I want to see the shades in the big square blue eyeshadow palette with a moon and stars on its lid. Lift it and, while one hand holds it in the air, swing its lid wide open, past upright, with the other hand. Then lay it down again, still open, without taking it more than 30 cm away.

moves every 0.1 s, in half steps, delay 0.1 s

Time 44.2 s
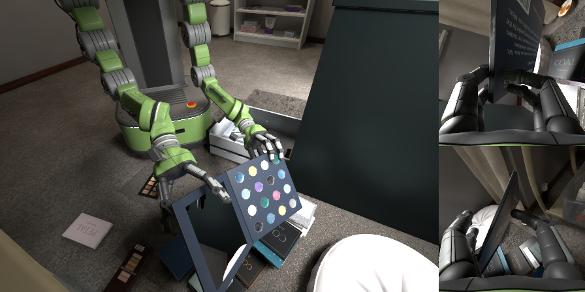C543 R483599302542539418411538473063t518426647i518506646m482574647r482426647e411582415 L536620356538513408472596503000t517490623i518475647m482476646r482499636e476604482

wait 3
R499498502
hold
hold
R488480519
R474464538
R466456548
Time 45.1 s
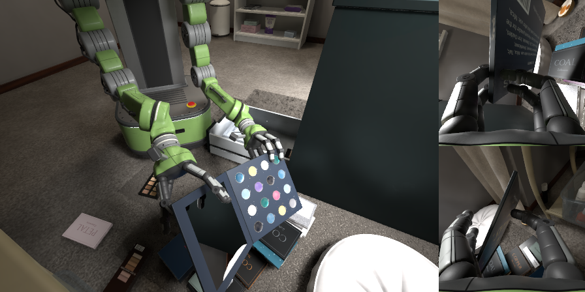C543 R481597305542539418411537473063t518426647i518506646m482574647r482426647e409584418 L536620356538513408472596503000t517490623i518475647m482476646r482499636e476604482

R467458546
R465462546 L507500504499498502500
R460464546 L517508507502498501500
R457468545 L527518513507500498500
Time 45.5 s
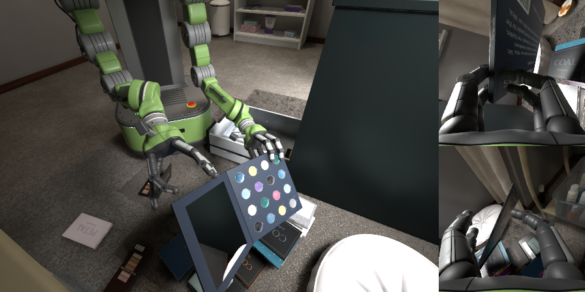C543 R474589315542539418411537473063t518426647i518506646m482574647r482426647e403588426 L537620357538514409472596503000t517490623i518475647m482476646r482499636e476604481

R458474541 L533526515510502495500
R473484527 L535534517513502493500
R488492511 L537540516515502492500
L534544513517500493500
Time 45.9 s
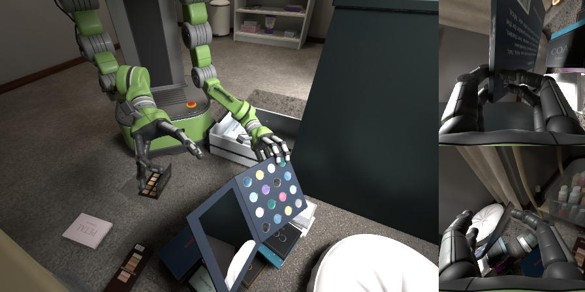C543 R468585322542539418411537473063t518426647i518506646m482574647r482426647e399590430 L544627360538521410477596513000t517490623i518475647m482476646r482499636e478604480

L529546509517500493500
L520542504517500493500
L512542502516500495500
L503544505514500496500
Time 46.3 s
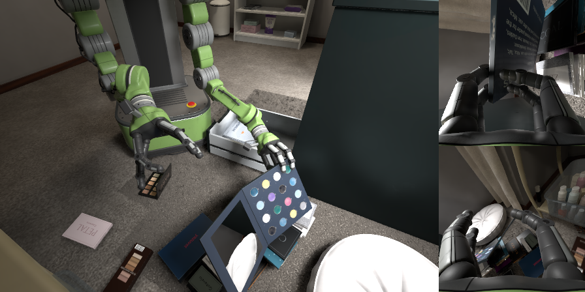C543 R468585321542539418411537473063t518426647i518506646m482574647r482426647e399590430 L549637361539531413483595526000t517489623i518475647m482476646r482499636e481604477

L495552511513500500500
L486556517514500502500
L481558519515500505500
L481562521515500507500r500492496
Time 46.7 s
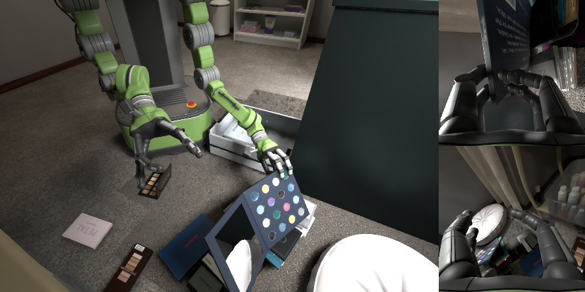C543 R467584322542539418411537473063t518426647i518506646m482574647r482426647e399590430 L548647363539537416484593533003t518489623i518470647m482476646r482499638e480604477

L483564520514500509500t500486487r500493495
L486562517514500509500t500485485r500493495
L490560513514500509500t500484483
L493554508512500508500t500484481r500493495
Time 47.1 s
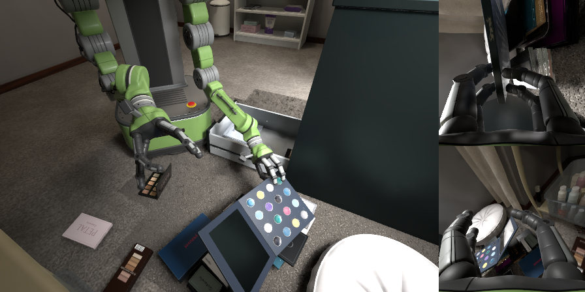C543 R467585321542539418411537473063t518426647i518506646m482574647r482426647e399590430 L545659367537545419481589541008t517492627i518468648m482472646r482496636e480604477

L496550507511500505500t501484480r500492494
L496544507
L498536506506500506500
L499526502
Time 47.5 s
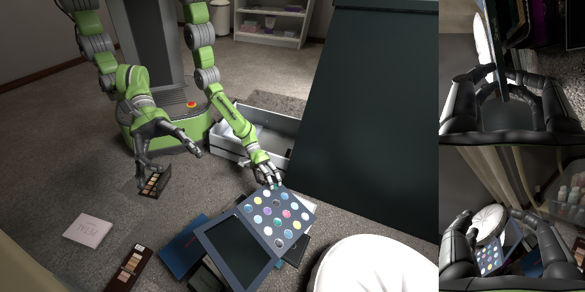C543 R468585322542539418411537473063t518426647i518506646m482574647r482426647e399590430 L544667368538548421480588543012t517495629i518467648m482471646r482497637e481604475

L501520503
hold
hold
hold
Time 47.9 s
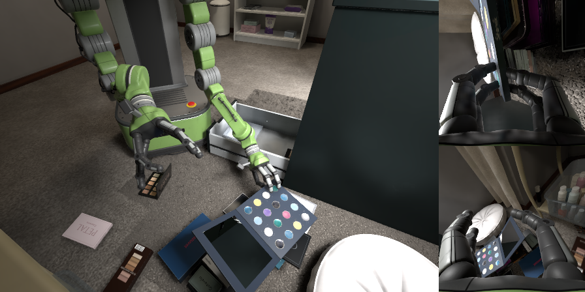C543 R467585322542539418411537473063t518426647i518506646m482574647r482426647e399590430 L544669368538548421480588543013t517496630i518467647m482470646r482498637e482604474

Lt501492491i500511498m500507499r500508506
Lt501515501i500507498m500500501r500516506
L501508503t501524510i500509497m500500501r500518508
Lt501531512i500509497r500516505
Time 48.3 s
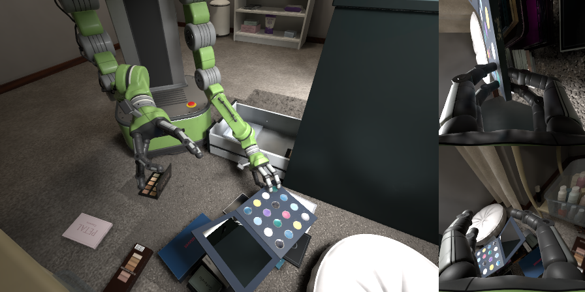C543 R468585321542539418411537473063t518426647i518506646m482574647r482426647e399590430 L544671368537549421479587545020t518507633i518471646m482470647r482507642e482604474

Lt500533509i500503499r500515503
L502498501504500499500t500519506i500497501r500513501
L500500500t500499503i500495502r500511501
Lt500489502
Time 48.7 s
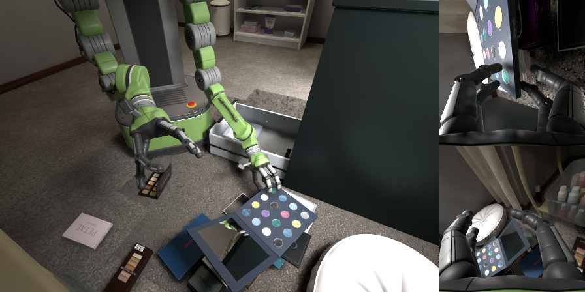C543 R468585321542539418411537473063t518426647i518506646m482574647r482426647e399590430 L544671368536551422478586546049t518540644i518475645m482470647r482523646e482604474

Li500497501r500503500
hold
hold
hold
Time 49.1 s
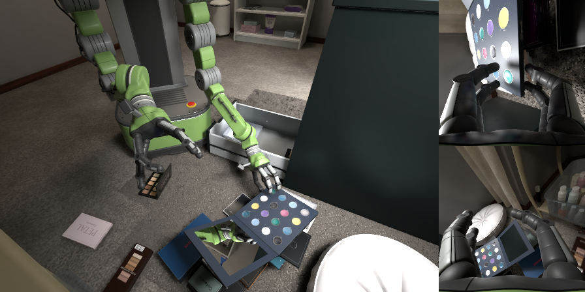C543 R468585321542539418411537473063t518426647i518506646m482574647r482426647e399590430 L544671368536552423478586547042t518529646i518471647m482470647r482529647e482604474

L489496522504500501500
L479494546507500504500
L474490557509500505500
L476482551509500505500
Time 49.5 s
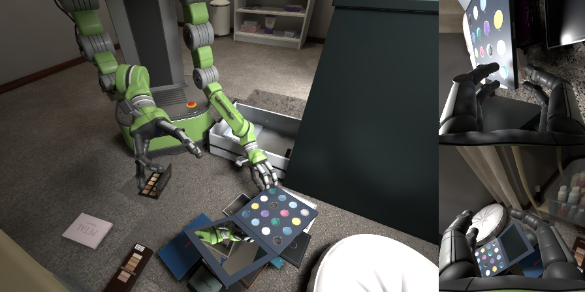C543 R468584322542539418411537473063t518426647i518506646m482574647r482426647e399590430 L541670376535556425476583551042t518529646i518471647m482470647r482529647e477605481

L480466538509500505500
L489448522508500502500
L495438509508500502500
L499436504507500504500
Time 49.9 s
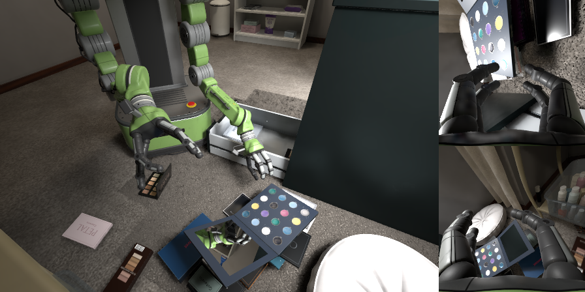C543 R467585321542539418411537473063t518426647i518506646m482574647r482426647e399590430 L538663382534561428475580555042t518529646i518471647m482470647r482529647e473605486

L500434500507500504500
L500434500507500504500
L501434498509500505500
L501440498510500503500
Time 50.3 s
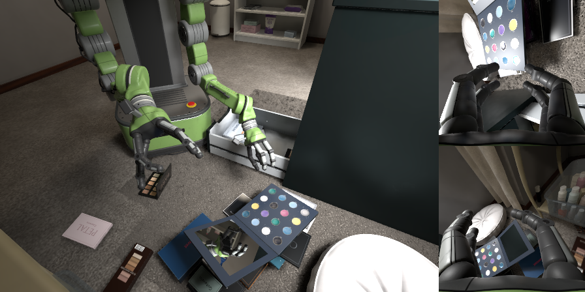C543 R468585321542539418411537473063t518426647i518506646m482574647r482426647e399590430 L538650382532565432472576559042t518529646i518471647m482470647r482529647e473604488

L499460497
L498484499
hold
hold
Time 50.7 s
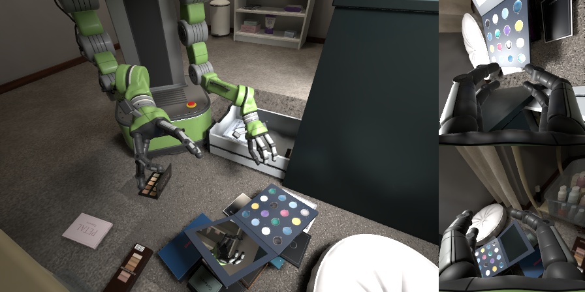C543 R468585321542539418411537473063t518426647i518506646m482574647r482426647e399590430 L538643382531568434471573562042t518529646i518471647m482470647r482529647e473603486

hold
hold
hold
hold
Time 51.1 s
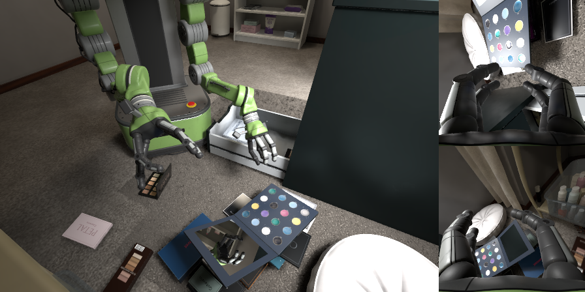C543 R468585321542539418411537473063t518426647i518506646m482574647r482426647e399590430 L538643382531568434471573562042t518529646i518471647m482470647r482529647e474603486

hold
hold
hold
hold
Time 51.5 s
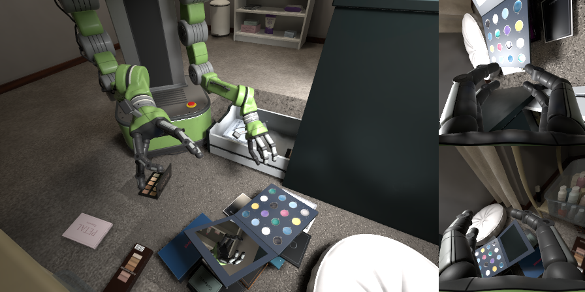C543 R468585321542539418411537473063t518426647i518506646m482574647r482426647e399590430 L538643382531568434471573562042t518529646i518471647m482470647r482529647e474603486

done
